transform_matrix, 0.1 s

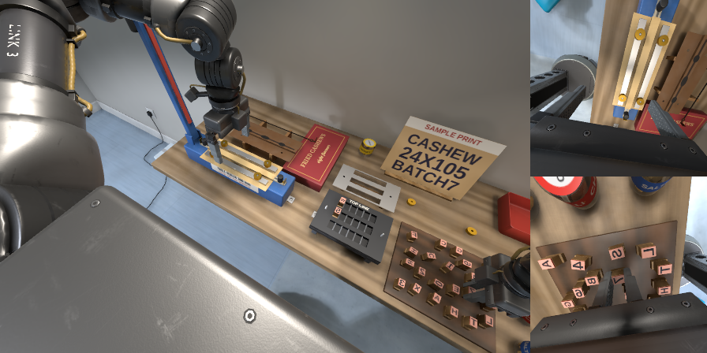R 458 -348 24, 0 0 -100, -100 -4 0, 19. L 431 330 209, 0 0 -100, 100 -2 0, 110. Base. Camera 114 38 624, 52 31 -80, 51 -86 0
right matrix: 0.036 -0.999 -0.002 0.458 -0.999 -0.036 -0.001 -0.348 0.001 0.002 -1.000 0.024; gripper: 0.019
left matrix: 0.022 1.000 -0.001 0.431 1.000 -0.022 0.000 0.330 0.000 -0.001 -1.000 0.209; gripper: 0.110
base: 0.000 0.000 0.000

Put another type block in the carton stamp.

right matrix: 0.038 -0.999 -0.002 0.457 -0.999 -0.038 0.001 -0.349 -0.001 0.002 -1.000 0.025; gripper: 0.000
left matrix: 0.022 1.000 -0.001 0.431 1.000 -0.022 0.000 0.331 0.000 -0.001 -1.000 0.209
